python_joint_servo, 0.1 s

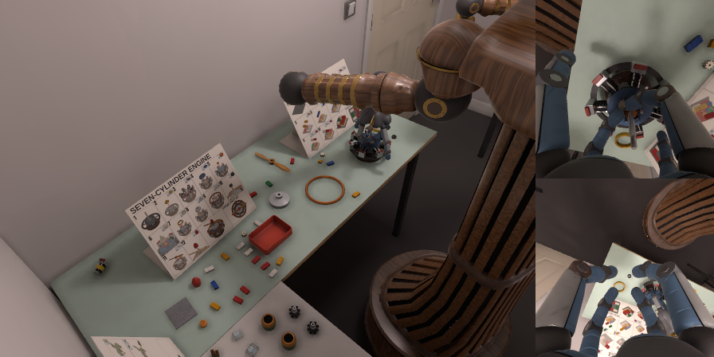R joints 76 79 -88 143 84 -100 -18, 435 -301 1116, 0 0 -100, 10 100 0, 43, tips 0 -32 179, 32 0 179, 0 31 179, -32 0 179. L joints 25 78 -114 112 68 -73 -6, 517 0 889, 1 1 -100, 16 99 1, 10, tips 0 14 163, 116 0 177, 0 -15 163, -116 0 177. Torso joints 443. Base. Camera -408 981 1965, 64 -32 -70, -52 -85 -9
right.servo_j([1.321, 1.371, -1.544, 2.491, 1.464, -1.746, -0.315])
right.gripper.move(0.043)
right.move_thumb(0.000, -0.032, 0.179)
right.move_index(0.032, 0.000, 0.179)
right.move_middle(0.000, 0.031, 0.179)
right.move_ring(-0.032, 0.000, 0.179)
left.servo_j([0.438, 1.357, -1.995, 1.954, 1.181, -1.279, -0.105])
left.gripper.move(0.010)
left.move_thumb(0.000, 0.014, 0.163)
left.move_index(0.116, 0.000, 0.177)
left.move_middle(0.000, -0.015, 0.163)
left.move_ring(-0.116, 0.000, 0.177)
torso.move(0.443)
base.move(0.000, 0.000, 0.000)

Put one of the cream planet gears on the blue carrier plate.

right.move_middle(0.000, 0.032, 0.179)
left.gripper.move(0.007)
left.move_thumb(0.000, 0.014, 0.162)
left.move_index(0.115, 0.000, 0.177)
left.move_middle(0.000, -0.015, 0.162)
